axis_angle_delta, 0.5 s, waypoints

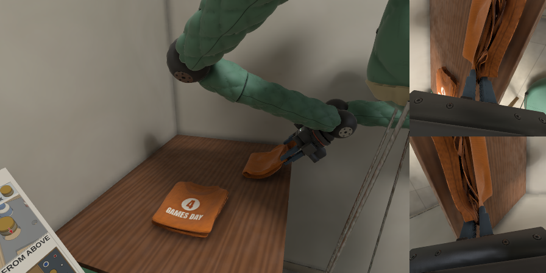R 502 -264 93, 62 35 -70, 61 34 71, 8. L 432 -138 93, 63 35 -70, -61 -34 -72, 9. Base. Camera 26 562 501, 71 -59 -38, -65 -76 -4

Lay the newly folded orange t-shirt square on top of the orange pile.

right position: 10.1 7.6 11.1; rotation: -0.48 0.88 -0.04 17.9; gripper: 0.4
left position: 10.2 7.7 11.2; rotation: -0.47 0.88 -0.04 18.1; gripper: 0.8
base: 0.0 0.0 0.0
